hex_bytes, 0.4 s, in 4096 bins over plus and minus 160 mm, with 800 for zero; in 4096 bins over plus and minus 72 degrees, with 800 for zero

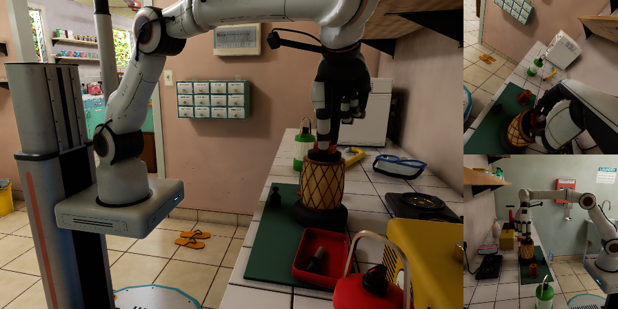R 206 145 628, 0 100 -1, 40 1 92, 37, tips 22 37 176, 34 95 178, 8 96 178, -14 59 81, -31 59 73. Base. Camera 342, 0 27 96, 100 1 0

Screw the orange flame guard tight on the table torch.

7FF7FF80A802800AF3D6C8008008008008008008037ED7F280081D7E27F78067F0800800800
